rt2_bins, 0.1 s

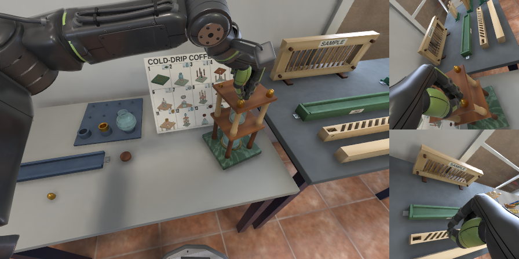R 521 -481 1094, -1 0 -100, 94 -35 -1, 0, tips 15 41 123, 18 52 125, 7 44 68, -10 41 61, -22 40 55. L 462 -114 1027, 5 -5 -100, -61 79 -7, 0, tips 15 -42 123, 24 -50 125, 6 -50 125, -10 -41 63, -21 -40 57. Base. Camera 100 -1 1304, 66 2 -75, 2 -100 0

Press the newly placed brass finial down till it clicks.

0 128 128 128 128 128 128 255 128 128 128 128 128 128 128 128 128 128 128 128 128 128 128 128 128 128 128 128 128 255 128 130 128 128 126 129 128 126 129 128 128 128 128 128 128 128 128 128
